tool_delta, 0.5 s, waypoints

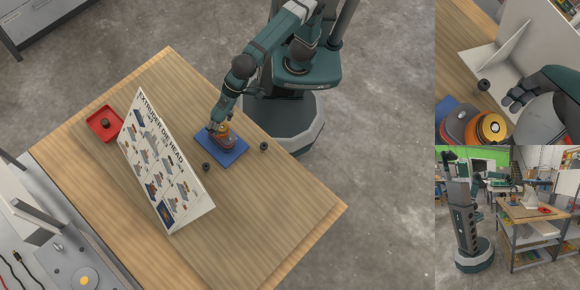R 32 1163 573, 3 100 -3, -69 0 -72, 53, tips 15 13 124, 21 81 125, 5 81 125. Base. Camera 2137, 1 92 39, 100 -1 0

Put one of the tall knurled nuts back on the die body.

R504498486500500499496t501505500i500497500m500498500 B500500500
